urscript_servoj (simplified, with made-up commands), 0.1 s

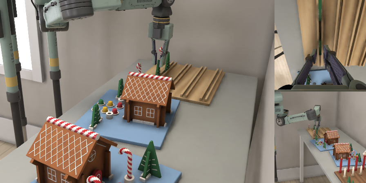R joints 48 106 -84 116 -73 88 -20, 645 94 96, 0 0 -100, 100 -2 0, 20. Torso joints 618. Base. Camera 1005 -1017 474, -34 85 -40, 92 39 3
servoj([0.8291, 1.8552, -1.4610, 2.0222, -1.2678, 1.5443, -0.3497])
rq_move(212)
set_torso([0.618])
set_base([0.000, 0.000, 0.0000])

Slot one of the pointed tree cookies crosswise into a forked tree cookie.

servoj([0.8292, 1.8551, -1.4609, 2.0232, -1.2679, 1.5440, -0.3488])
rq_move(238)
